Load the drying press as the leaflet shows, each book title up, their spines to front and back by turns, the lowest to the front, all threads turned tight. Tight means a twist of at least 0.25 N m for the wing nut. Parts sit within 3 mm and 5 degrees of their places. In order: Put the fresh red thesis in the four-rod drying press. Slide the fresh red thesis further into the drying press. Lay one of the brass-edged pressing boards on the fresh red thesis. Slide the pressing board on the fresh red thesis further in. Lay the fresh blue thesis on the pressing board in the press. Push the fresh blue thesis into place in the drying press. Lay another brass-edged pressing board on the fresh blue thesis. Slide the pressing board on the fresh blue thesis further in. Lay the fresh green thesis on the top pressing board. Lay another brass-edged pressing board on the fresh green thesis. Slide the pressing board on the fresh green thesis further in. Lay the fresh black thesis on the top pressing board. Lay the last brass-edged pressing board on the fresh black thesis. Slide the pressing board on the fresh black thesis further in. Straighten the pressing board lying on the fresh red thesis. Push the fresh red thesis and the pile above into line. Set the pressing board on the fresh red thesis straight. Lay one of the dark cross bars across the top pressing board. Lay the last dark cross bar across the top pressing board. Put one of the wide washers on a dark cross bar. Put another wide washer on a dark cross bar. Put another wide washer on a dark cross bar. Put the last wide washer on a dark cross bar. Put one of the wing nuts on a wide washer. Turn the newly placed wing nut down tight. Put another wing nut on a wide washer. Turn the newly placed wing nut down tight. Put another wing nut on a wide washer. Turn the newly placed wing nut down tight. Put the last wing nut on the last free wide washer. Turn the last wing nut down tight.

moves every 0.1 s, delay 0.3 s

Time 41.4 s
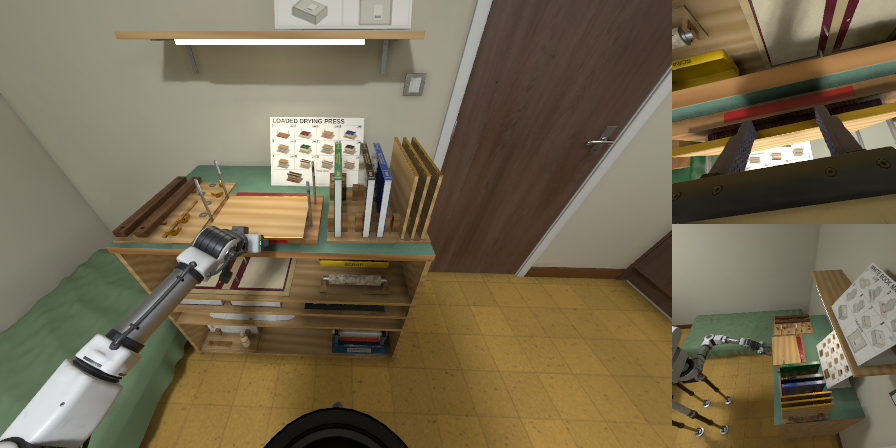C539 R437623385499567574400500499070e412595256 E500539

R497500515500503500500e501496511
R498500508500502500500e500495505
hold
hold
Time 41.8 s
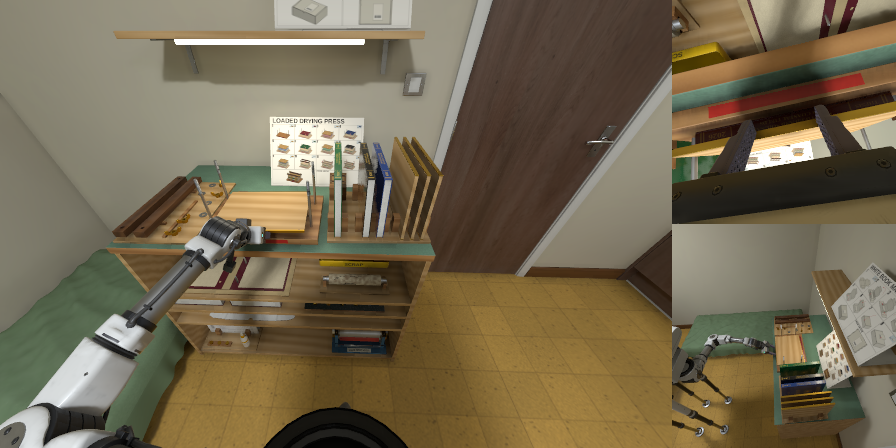C539 R437623393500567574400500500070e413595263 E500539

hold
R499500502
R499500503500501500500
R499500504
R499501504500501500500
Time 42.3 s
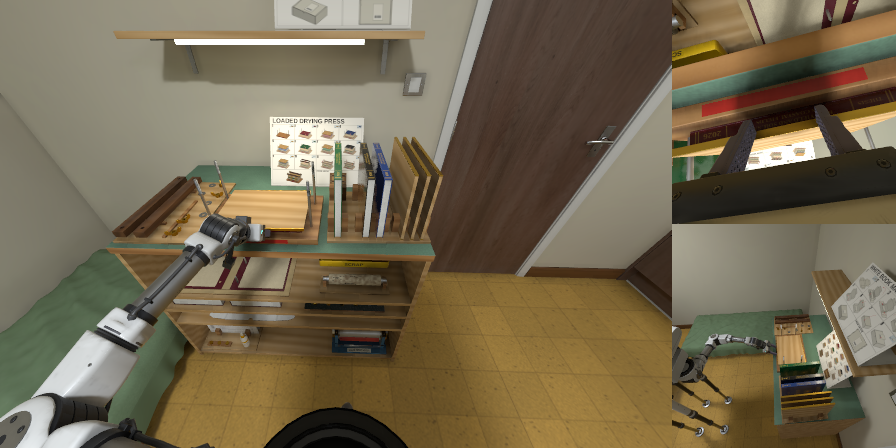C539 R436623395501567574400500502070e413593265 E500539

hold
R501500499
R503497488
R507494478501502503493
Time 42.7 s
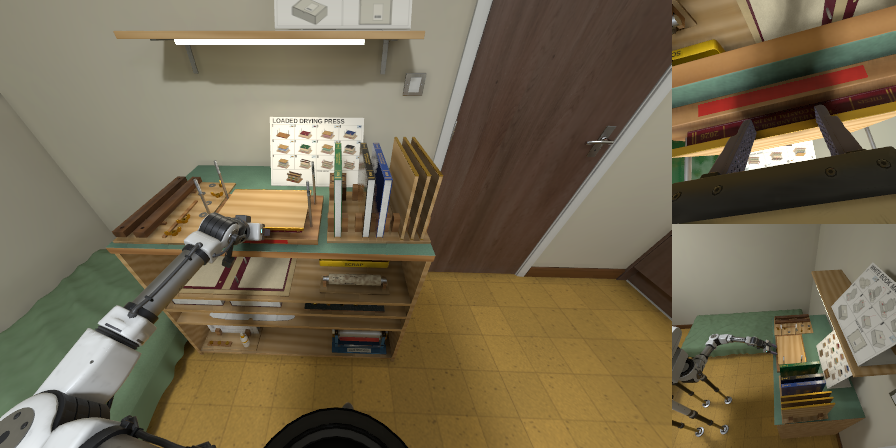C539 R436623397502567574400500503070e413593266 E500539

R517490477504507513500
R528488482508513525486e497491486
R537487490511517533500e498489495
R540487494512519536485
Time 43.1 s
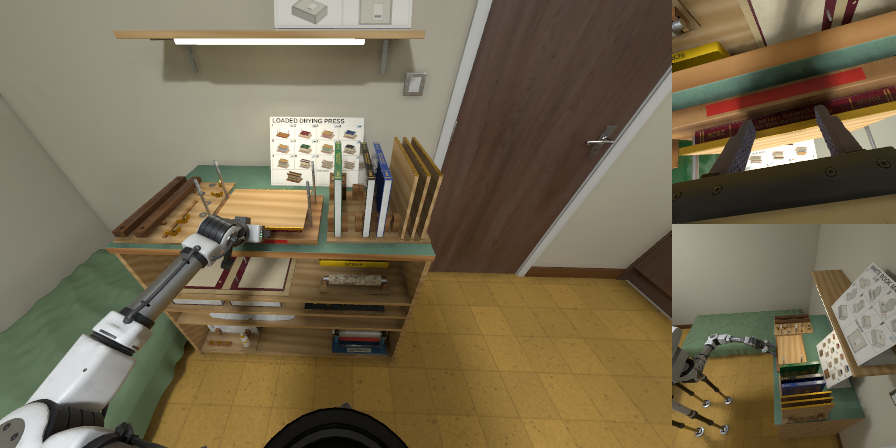C539 R437622392502567575400498504070e413594262 E500539

R542487496512520538500
R542487496512519538493
R543486496512519538500e500490511
R543486497512519539495e500486514
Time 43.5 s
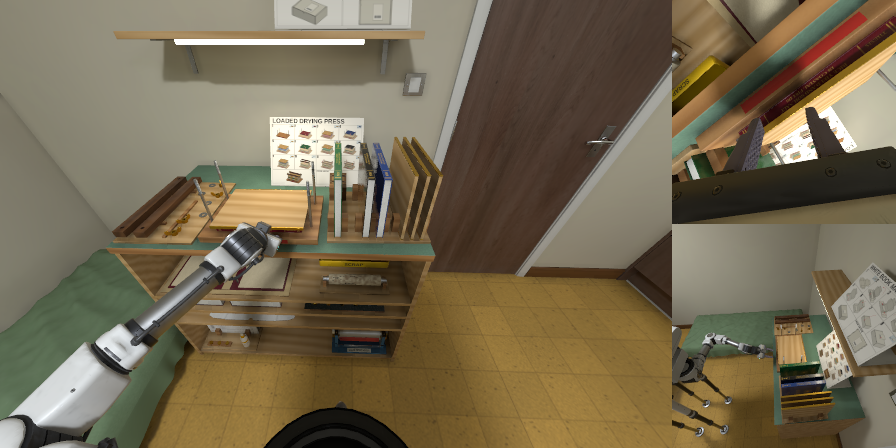C539 R450617387493555583412457521049e412590258 E500539

R545487498512519540500e502484520
R547488499511517540496
R549489500509515540500
R550490502507512541500e516464550
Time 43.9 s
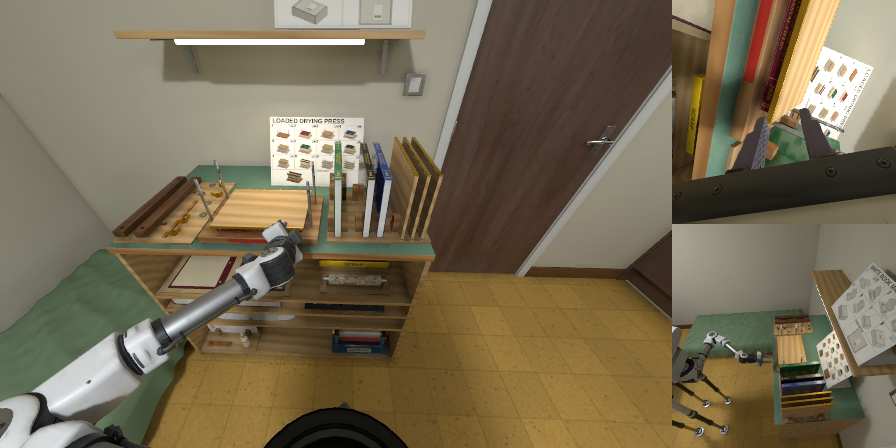C539 R467612386493535593455415529037e412586263 E500539

R552492505506510543500
R554492508506508544500
R555493509505506544500
R555493509505504544500e555462565
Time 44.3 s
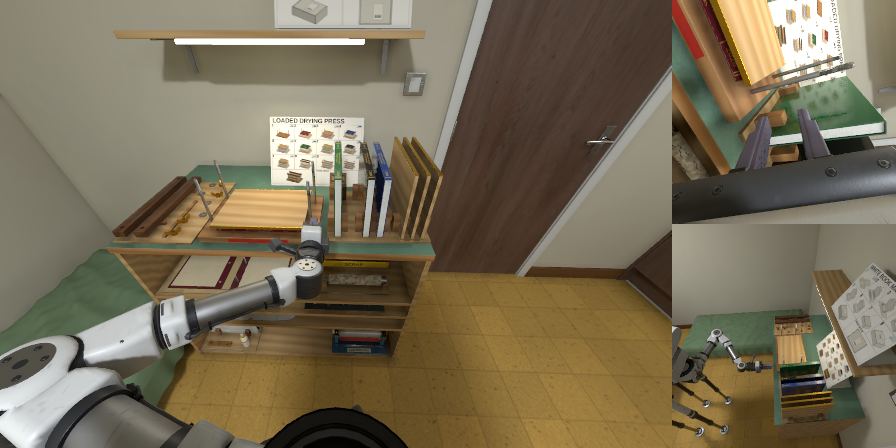C539 R487608386498520598515403520033e416576278 E500539

R556494509505504544500e562463559
R556493510505504543500e561477550
R553493509505503541500e552491540
R548495508504503537500e540502530
